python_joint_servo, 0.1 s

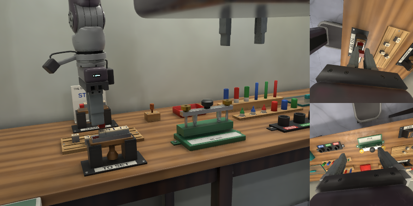R joints -12 16 26 126 0 13 11, 323 -134 282, 0 0 -100, 0 100 0, 94. L joints 10 61 7 117 -3 -7 -95, 364 243 118, 1 0 -100, 100 5 1, 19. Torso joints 890. Base. Camera -267 331 309, 91 -34 -25, -36 -93 -3
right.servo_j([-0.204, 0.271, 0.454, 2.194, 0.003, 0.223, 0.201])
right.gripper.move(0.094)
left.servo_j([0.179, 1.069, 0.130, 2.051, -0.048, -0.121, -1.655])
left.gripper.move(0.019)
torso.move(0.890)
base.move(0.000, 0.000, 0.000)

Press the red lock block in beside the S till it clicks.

right.servo_j([-0.203, 0.271, 0.457, 2.192, 0.001, 0.223, 0.202])
left.servo_j([0.191, 1.080, 0.136, 2.047, 0.003, -0.126, -1.770])
left.gripper.move(0.000)
